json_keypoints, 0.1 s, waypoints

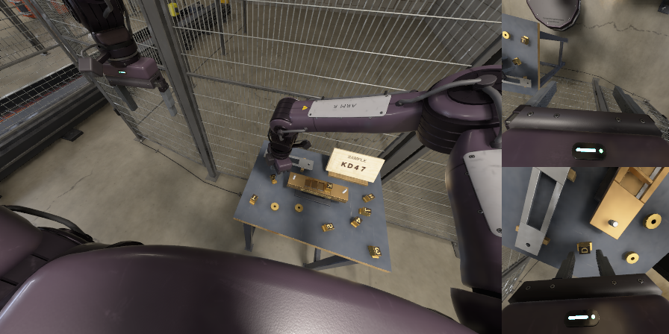R 498 -11 66, 0 0 -100, -89 -45 0, 40. L 461 357 336, 0 0 -100, 0 100 0, 110. Base. Camera 127 17 621, 56 11 -82, 19 -98 0
{"right": {"points": [498.7, -10.7, 186.2, 525.2, 2.9, 66.1, 471.5, -24.4, 66.3]}, "left": {"points": [461.7, 357.1, 456.1, 461.5, 421.9, 336.0, 461.5, 291.9, 336.2]}, "base": [0.0, 0.0, 0.000]}

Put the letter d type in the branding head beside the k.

{"right": {"points": [499.1, -7.8, 169.3, 525.9, 6.4, 49.4, 472.4, -21.3, 49.3]}, "left": {"points": [461.5, 355.8, 456.7, 461.5, 420.7, 336.6, 461.4, 290.7, 336.7]}, "base": [0.0, 0.1, 0.001]}
